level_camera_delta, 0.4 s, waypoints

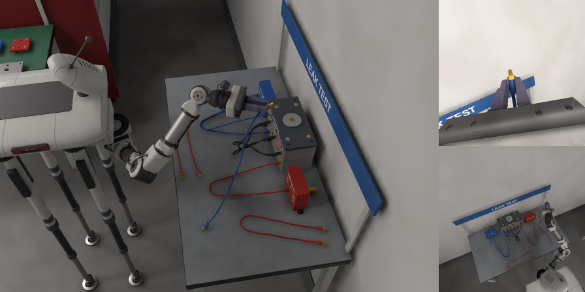R 135 953 975, 97 1 -25, -25 0 -97, 16. Base. Camera 1621, -1 76 64, 100 2 0

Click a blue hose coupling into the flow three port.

R461504645499456499484
